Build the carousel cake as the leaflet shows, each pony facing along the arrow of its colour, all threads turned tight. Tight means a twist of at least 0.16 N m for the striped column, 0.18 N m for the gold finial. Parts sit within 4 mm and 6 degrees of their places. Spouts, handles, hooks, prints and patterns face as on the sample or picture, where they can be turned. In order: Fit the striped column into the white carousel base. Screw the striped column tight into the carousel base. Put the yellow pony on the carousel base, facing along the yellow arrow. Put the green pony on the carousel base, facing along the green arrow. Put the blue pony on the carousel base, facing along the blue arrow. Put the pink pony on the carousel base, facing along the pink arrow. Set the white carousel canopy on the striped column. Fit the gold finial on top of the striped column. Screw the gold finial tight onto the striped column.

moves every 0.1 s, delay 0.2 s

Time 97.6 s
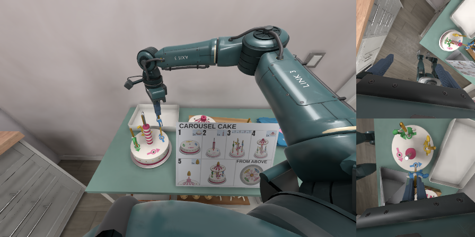C541 R478583352500600499457501590007e549518329 L386508299500600500593500538110e395485231 E478541

R500505500500501500500
R500507500
R500508500
R500509500
R500510500
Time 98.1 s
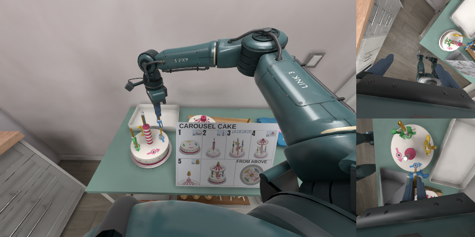C541 R478586352500600499458501591007e549519329 L386508299500600500593500538110e395485231 E478541

R500512500
R500514500
R500516500
R500517500
R500515500
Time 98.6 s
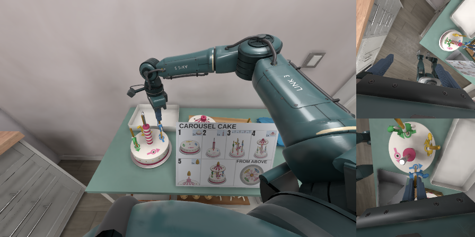C541 R478593352500600499458501591007e548522330 L386508299500600500593500538110e395485231 E478541

R500511500
R500506500
hold
hold
hold
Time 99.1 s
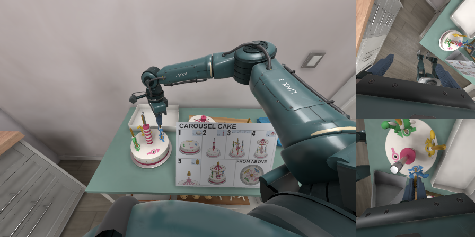C541 R478598352500600500458501591007e548524331 L386508299500600500593500538110e395485231 E478541

R500501500
R500502500
hold
hold
R500502500500500500513
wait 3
R500499500
R500496500
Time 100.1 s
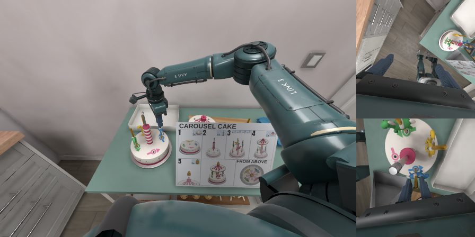C541 R478598352500600500458501591020e548525331 L386508299500600500593500538110e395485231 E478541

R500491500
R501483500
R503475500500499500506
R511474501500494500500
R521479501500489500500
